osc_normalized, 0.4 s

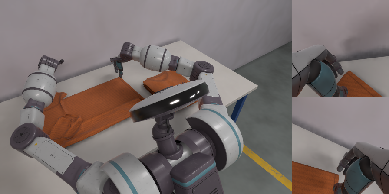R 934 -279 866, -1 0 -100, 97 -23 -1, 33, tips 21 31 153, 30 85 155, 6 85 155. L 1031 191 871, 0 -1 -100, -87 -50 1, 35, tips 22 -30 153, 30 -85 154, 5 -86 154. Base. Camera -195 379 1792, 59 -47 -66, -59 -80 4

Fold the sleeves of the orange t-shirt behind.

[0.005, 0.034, -0.135, -0.009, -0.001, 0.118, 0.44, 0.000, 0.000, 0.000, 0.000, 0.000, 0.000, 0.000, 0.000, 0.000, 0.063, -0.011, -0.136, 0.000, 0.002, 0.238, 0.42, 0.000, 0.000, 0.000, 0.000, 0.000, 0.000, 0.000, 0.000, 0.000, 0.000, 0.000, 0.000]
